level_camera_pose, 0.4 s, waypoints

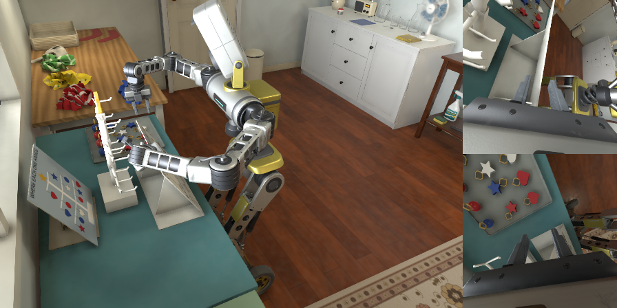R -398 774 1425, 6 99 8, 98 -7 19, 45. L -272 764 1044, 2 61 79, 78 -51 37, 36. Base. Camera 1026, 1 58 82, 100 -2 0
R401694606506599508598493519045 L432691511502561579578449537036 B500500500

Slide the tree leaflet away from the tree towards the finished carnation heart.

L432692512
